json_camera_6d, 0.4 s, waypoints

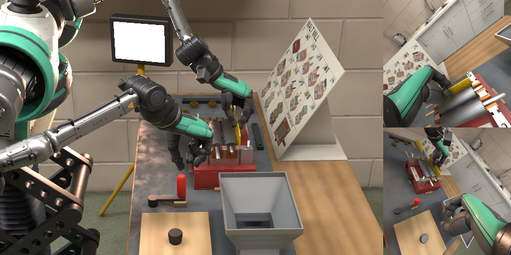R -9 71 1218, -1 87 49, 80 -29 52, 18, tips 15 31 124, 23 63 125, 6 64 125, -10 40 66, -21 39 60. L 115 -13 1481, 5 88 48, -100 7 -2, 0, tips 15 -40 124, 23 -54 126, 7 -55 125, -10 -43 56, -22 -42 51. Base. Camera 858, 0 -87 -49
{"right": {"position": [-0.009, 0.071, 1.218], "rotation": [-0.596, -0.395, 0.700, 0.803, -0.287, 0.522], "gripper": 0.018, "thumb": [0.015, 0.031, 0.124], "index": [0.023, 0.063, 0.125], "middle": [0.006, 0.064, 0.125], "ring": [-0.010, 0.040, 0.066], "little": [-0.021, 0.039, 0.060]}, "left": {"position": [0.115, -0.013, 1.481], "rotation": [0.052, 0.474, -0.879, -0.998, 0.066, -0.023], "gripper": 0.000, "thumb": [0.015, -0.040, 0.124], "index": [0.023, -0.054, 0.126], "middle": [0.007, -0.055, 0.125], "ring": [-0.010, -0.043, 0.056], "little": [-0.022, -0.042, 0.051]}, "base": [0.000, 0.000, 0.000]}

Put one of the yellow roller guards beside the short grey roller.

{"right": {"position": [-0.009, 0.071, 1.218], "rotation": [-0.596, -0.395, 0.700, 0.803, -0.287, 0.522], "gripper": 0.018, "thumb": [0.015, 0.031, 0.124], "index": [0.023, 0.063, 0.125], "middle": [0.006, 0.064, 0.125], "ring": [-0.010, 0.040, 0.066], "little": [-0.022, 0.039, 0.060]}, "left": {"position": [0.115, -0.008, 1.484], "rotation": [0.052, 0.474, -0.879, -0.998, 0.066, -0.023], "gripper": 0.000, "thumb": [0.016, -0.055, 0.119], "index": [0.021, -0.045, 0.123], "middle": [0.006, -0.048, 0.122], "ring": [-0.010, -0.043, 0.056], "little": [-0.021, -0.042, 0.051]}, "base": [0.000, 0.000, 0.000]}
